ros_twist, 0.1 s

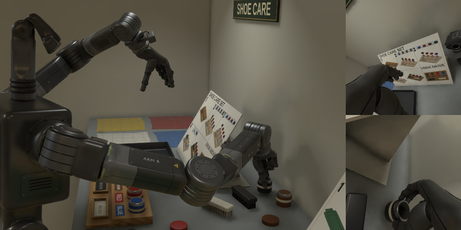R 705 -281 50, 17 -20 -97, 77 64 0, 40, tips 15 17 124, 24 72 125, 6 72 125, -10 41 57, -22 41 52. L 481 12 353, 0 0 -100, -100 0 0, 96, tips 15 12 123, 21 -106 124, 4 -106 125, -13 -107 122, -28 -104 102. Base. Camera -312 -1056 602, 61 75 -25, 78 -63 0

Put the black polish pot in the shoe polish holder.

right_twist: {linear: {x: -0.074, y: 0.008, z: 0.122}, angular: {x: 0.00, y: 0.00, z: 0.00}}
right_gripper: {position: 0.025}
right_thumb: {thumb_x: 0.000, thumb_y: 0.000, thumb_z: 0.000}
right_index: {index_x: 0.000, index_y: 0.000, index_z: 0.000}
right_middle: {middle_x: 0.000, middle_y: 0.000, middle_z: 0.000}
right_ring: {ring_x: 0.000, ring_y: 0.000, ring_z: 0.000}
right_little: {little_x: 0.000, little_y: 0.000, little_z: 0.000}
left_twist: {linear: {x: 0.000, y: 0.000, z: 0.000}, angular: {x: 0.00, y: 0.00, z: 0.00}}
left_gripper: {position: 0.096}
left_thumb: {thumb_x: 0.000, thumb_y: 0.000, thumb_z: 0.000}
left_index: {index_x: 0.000, index_y: 0.000, index_z: 0.000}
left_middle: {middle_x: 0.000, middle_y: 0.000, middle_z: 0.000}
left_ring: {ring_x: 0.000, ring_y: 0.000, ring_z: 0.000}
left_little: {little_x: 0.000, little_y: 0.000, little_z: 0.000}
cmd_vel: {linear: {x: 0.000, y: 0.000}, angular: {z: 0.00}}
